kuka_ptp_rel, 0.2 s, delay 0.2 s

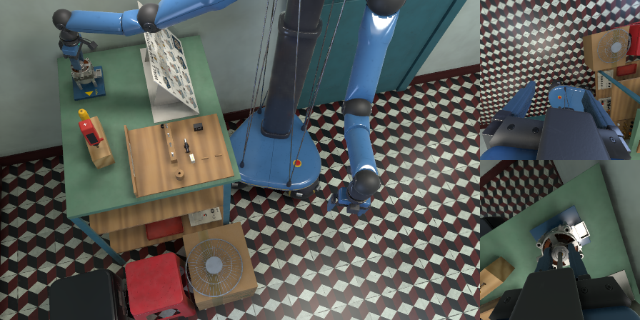R joints 84 53 37 0 -84 0, 143 -866 137, 1 -10 -99, -100 -9 0, 33. L joints 2 28 81 0 -109 -2, 595 231 130, 0 0 -100, 0 -100 0, 94. Torso joints 742. Base. Camera 1103 -108 1356, -46 -3 -89, -15 99 4

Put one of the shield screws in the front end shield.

R: PTP_REL {A1 0.06, A2 -0.30, A3 0.87, A4 0.00, A5 -0.58, A6 -0.06}
R: GRIP(47.8)
